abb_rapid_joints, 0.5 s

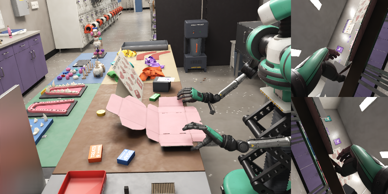R joints -5 44 -29 105 -111 -41 109, 504 -237 831, 94 -20 -28, 35 50 79, 22, tips 15 28 124, 21 65 126, 4 65 125, -13 66 122, -27 67 109. L joints -14 8 1 105 -20 22 -6, 512 224 840, 95 16 -28, -32 53 -78, 78, tips 10 -6 126, 21 -99 125, 4 -99 125, -13 -100 122, -28 -99 105. Torso joints 243. Base. Camera 662 1178 1476, 4 -92 -40, -100 -2 -5
T_ROB_R: MoveAbsJ [-5.4,43.9,-28.8,105.0,-111.1,-40.8,108.9], vmax, fine, tool0;
T_ROB_R: g_MoveTo 22.1;
T_ROB_R: Set_thumb [14.6,28.0,124.3];
T_ROB_R: Set_index [21.0,65.0,125.6];
T_ROB_R: Set_middle [4.0,65.1,125.5];
T_ROB_R: Set_ring [-12.6,65.6,121.8];
T_ROB_R: Set_little [-27.3,67.5,109.5];
T_ROB_L: MoveAbsJ [-13.5,7.9,1.3,105.5,-19.9,22.0,-6.5], vmax, fine, tool0;
T_ROB_L: g_MoveTo 78.3;
T_ROB_L: Set_thumb [10.4,-6.1,125.9];
T_ROB_L: Set_index [20.6,-99.5,125.4];
T_ROB_L: Set_middle [3.9,-99.3,125.5];
T_ROB_L: Set_ring [-12.5,-100.3,122.1];
T_ROB_L: Set_little [-27.9,-99.5,104.9];
Set_torso [243.1];
Set_base [0.0,0.0,0.0];

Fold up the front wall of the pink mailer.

T_ROB_R: MoveAbsJ [-5.3,43.7,-28.8,105.1,-110.9,-40.5,108.6], vmax, fine, tool0;
T_ROB_R: Set_thumb [15.0,27.6,124.0];
T_ROB_R: Set_index [20.4,65.1,125.2];
T_ROB_R: Set_ring [-12.6,64.8,121.8];
T_ROB_R: Set_little [-27.2,67.6,109.4];
T_ROB_L: MoveAbsJ [-13.6,7.5,1.6,104.8,-19.6,22.1,-6.4], vmax, fine, tool0;
T_ROB_L: g_MoveTo 95.9;
T_ROB_L: Set_thumb [20.6,24.9,116.8];
T_ROB_L: Set_index [20.5,-101.6,124.9];
T_ROB_L: Set_middle [4.1,-101.5,124.9];
T_ROB_L: Set_ring [-12.5,-101.2,122.0];
T_ROB_L: Set_little [-27.6,-101.3,104.0];
Set_base [-0.2,0.1,0.0];
